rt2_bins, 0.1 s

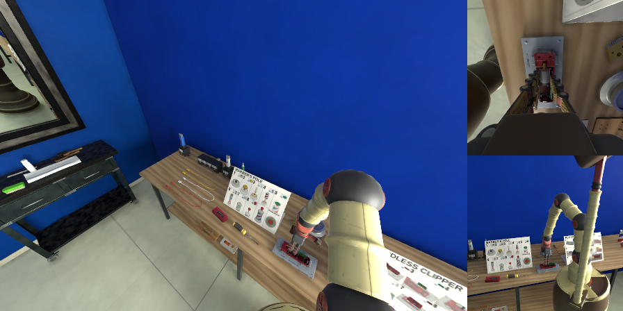R 418 -220 80, -1 0 -100, 72 -70 -1, 23. Base. Camera 63 175 1014, 80 -13 -59, -16 -99 0

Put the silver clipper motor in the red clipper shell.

0 128 128 126 128 128 128 218 128 128 128
